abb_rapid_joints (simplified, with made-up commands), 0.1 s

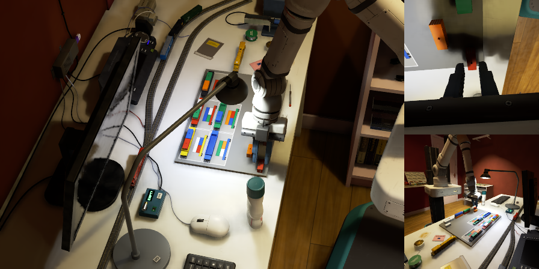R joints -10 41 124 50 24 40, 465 141 47, -6 30 -95, -98 -21 0, 21. Torso joints 417. Base. Camera 68 1209 1421, 31 -59 -75, -90 -43 -4
MoveAbsJ [-9.9,41.2,123.6,50.4,23.8,39.8], v10, fine, tool0;
g_MoveTo 20.6;
Set_torso [416.8];
Set_base [0.0,0.0,0.0];

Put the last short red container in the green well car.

MoveAbsJ [-9.9,42.2,123.5,51.9,23.2,38.0], v60, fine, tool0;
